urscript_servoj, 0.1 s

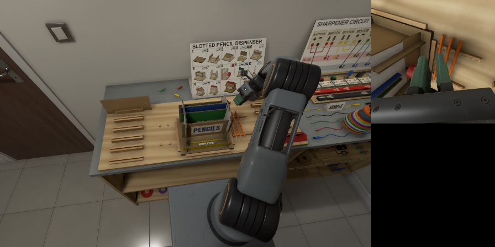R joints 30 49 80 28 67 -61, 538 -180 131, 3 47 -88, 30 -85 -44, 13. Torso joints 586. Base. Head -8 55. Camera 11 156 753, 57 -8 -82, -14 -99 0
servoj([0.5173, 0.8494, 1.3977, 0.4811, 1.1707, -1.0631])
rq_move(221)
set_torso([0.586])
set_base([0.000, 0.000, 0.0000])
set_head([-0.1409, 0.9590])

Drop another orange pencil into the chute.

servoj([0.5289, 0.9731, 1.3071, 0.4425, 1.1340, -0.8772])
set_base([0.000, 0.000, 0.0001])
set_head([-0.1421, 0.9589])
